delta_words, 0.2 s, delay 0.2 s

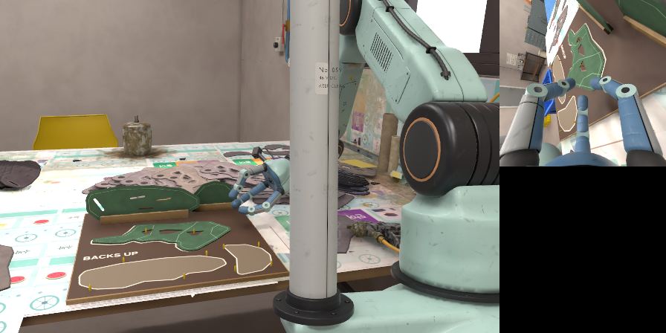R -17 327 919, -80 45 -39, 40 89 21, 27, tips 0 -22 147, 19 11 147, -18 11 147. Base. Camera 394, 1 26 97, 100 -2 0

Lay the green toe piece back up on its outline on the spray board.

R left 9 up 9 away 13 tipaway 8 ccw 9 tipright 4 open 5t500498500i502501500m497501500
